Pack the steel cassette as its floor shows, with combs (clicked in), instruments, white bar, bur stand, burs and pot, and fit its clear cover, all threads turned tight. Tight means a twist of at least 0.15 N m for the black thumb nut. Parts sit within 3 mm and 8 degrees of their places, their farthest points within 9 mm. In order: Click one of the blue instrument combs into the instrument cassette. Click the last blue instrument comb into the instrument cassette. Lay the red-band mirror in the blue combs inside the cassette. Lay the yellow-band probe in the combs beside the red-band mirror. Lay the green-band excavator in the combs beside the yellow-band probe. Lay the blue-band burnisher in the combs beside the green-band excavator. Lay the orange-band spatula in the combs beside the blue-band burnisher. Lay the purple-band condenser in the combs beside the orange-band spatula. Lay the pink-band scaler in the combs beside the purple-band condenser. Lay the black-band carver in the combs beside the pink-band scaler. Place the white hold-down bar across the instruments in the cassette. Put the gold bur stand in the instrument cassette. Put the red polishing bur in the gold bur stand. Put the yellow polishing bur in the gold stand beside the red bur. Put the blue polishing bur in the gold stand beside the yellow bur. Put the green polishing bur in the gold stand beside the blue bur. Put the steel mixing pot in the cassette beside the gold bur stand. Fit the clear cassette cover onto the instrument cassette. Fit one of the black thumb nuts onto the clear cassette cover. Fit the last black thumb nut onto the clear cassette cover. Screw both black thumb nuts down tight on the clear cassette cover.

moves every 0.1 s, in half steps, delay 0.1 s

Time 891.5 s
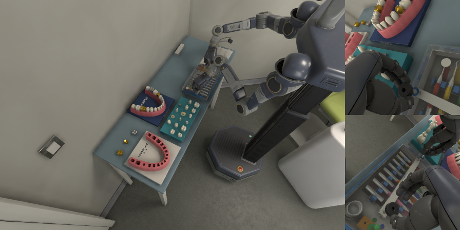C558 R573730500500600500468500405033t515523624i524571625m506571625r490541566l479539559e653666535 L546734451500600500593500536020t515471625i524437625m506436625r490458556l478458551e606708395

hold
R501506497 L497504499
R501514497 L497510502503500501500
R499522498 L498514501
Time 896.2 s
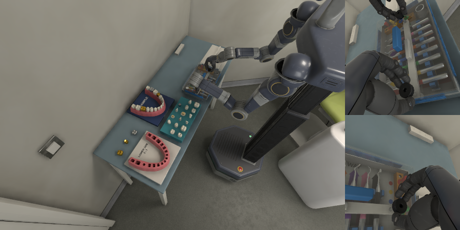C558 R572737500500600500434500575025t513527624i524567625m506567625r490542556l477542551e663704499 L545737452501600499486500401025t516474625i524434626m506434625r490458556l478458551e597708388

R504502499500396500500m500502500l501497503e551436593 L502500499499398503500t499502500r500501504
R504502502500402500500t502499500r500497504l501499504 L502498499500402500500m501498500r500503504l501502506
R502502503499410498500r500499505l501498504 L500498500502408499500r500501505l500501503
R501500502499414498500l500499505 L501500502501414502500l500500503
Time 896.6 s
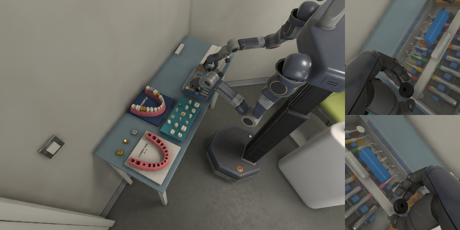C558 R573738500500600501400500508031t514524624i524570625m506570625r490540561l478540554e674692517 L545737451501600500558499418031t516476625i524430626m506431625r490460560l478460555e611711380

R501498502498418501500r500501503 L503500501500418500500r500500504l500500502
R499496503498422501500r500500502l500500503e462434547 L502500496500420500500
R497496502500422500500t500505500i500496500m500495500r500500502 L501498497500420500500t499494500i499506500m500504501r500500503l501501502
R496496501500418500500 L499498498500418500500
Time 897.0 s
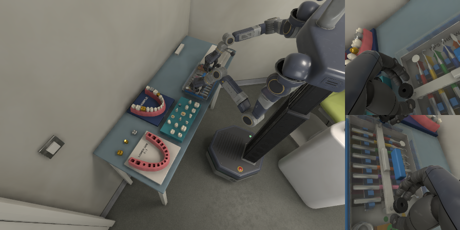C558 R573738500500600500414500449031t515524624i524570625m506570625r490540565l478539559e670674532 L546737452501600500594500467031t516476625i524430626m506430625r490460565l478460558e612711379

R497496499498416501500t500505500i500496500m500495500 L499500498500416500500t500494500i500506500m500505500
R498496497498424501500t500501500i499500500m500499500 L502500499500424500500t500496499i500503499m500502499
R499498496498438501500t500507498i499497499m500497498r500500499l500500499 L502498499500438500500t502490497i499505498m500504498r500500498l500500499
R499498496500472500500t501514496i499494499m500494498r500500497l501500497 L501498497500474500500t503485495i499507497m499506497r500500497l500500497
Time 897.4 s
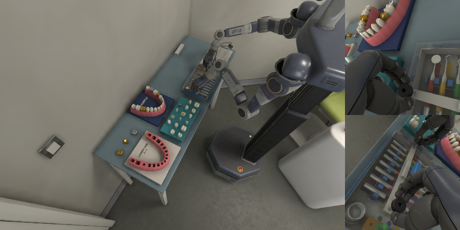C558 R573737501500600500456500410023t515527625i523566625m506565625r490540566l478539559e657672533 L546737452500600501597500525021t514471625i524436626m507434625r490459566l479461559e607709389

R501498494500514500500t501517495i499493498m500493497e509496503 L501498497500514500500t503484495i499508497m499507497l501500497
R502498496501550502500r500500497l501501497 L501498497500550500500i499508498r500500497
R502498496503574501500t501517495i499493498m499494498r500500497l501501497 L501498497500574500500m500506498r500500497l501499498
R502500496502584499500 L501498497500584500500l500500498
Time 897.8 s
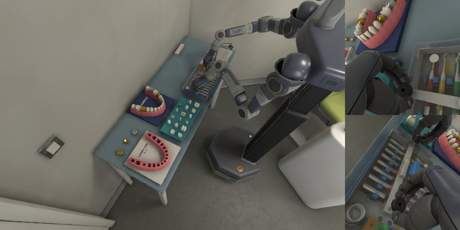C558 R573738501500600500441500419019t515530624i523564625m507563624r491540562l479539556e659672533 L546738452500600500600500507019t515470624i524436625m506436624r491460563l479461556e608710388

R501500494500584500500r500500497l500500498e555522485 L501498497502584499500r500500497l500500498
R501500494500580500500t503516495l500500498e547540473 L499498498502580499500l500500498
R501500494500580500500r499501497l500500498 L501498497501580502500r499500497l500499498
R501500494500582500500 L501498497501582502500
